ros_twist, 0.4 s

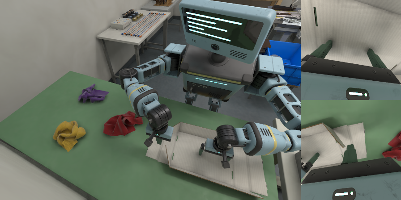R 562 -153 113, 0 0 -100, 7 -100 0, 0. L 491 106 15, 0 0 -100, 8 -100 0, 109. Base. Camera 855 -37 751, -61 -31 -73, -40 91 -5

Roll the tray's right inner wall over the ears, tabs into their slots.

right_twist: {linear: {x: -0.084, y: -0.177, z: -0.087}, angular: {x: 0.00, y: 0.00, z: 0.00}}
right_gripper: {position: 0.000}
left_twist: {linear: {x: 0.000, y: 0.000, z: 0.000}, angular: {x: 0.00, y: 0.00, z: 0.00}}
left_gripper: {position: 0.109}
cmd_vel: {linear: {x: 0.000, y: 0.000}, angular: {z: 0.000}}
